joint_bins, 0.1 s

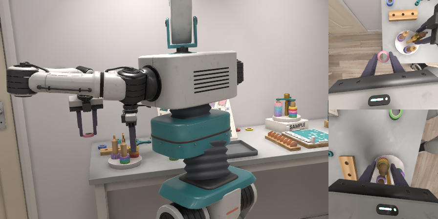R joints 89 12 -103 89 -91 77 23, 441 -9 66, 0 0 -100, -81 59 0, 57. L joints 104 61 -100 126 -98 73 -135, 445 208 184, 32 -13 -94, -37 -93 0, 44. Torso joints 379. Base. Camera -773 776 509, 76 -62 -19, -63 -77 -5

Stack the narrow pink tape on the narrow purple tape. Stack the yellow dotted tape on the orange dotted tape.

132 129 131 130 131 132 128 113 128 128 128 128 128 128 128 60 128 128 128 128
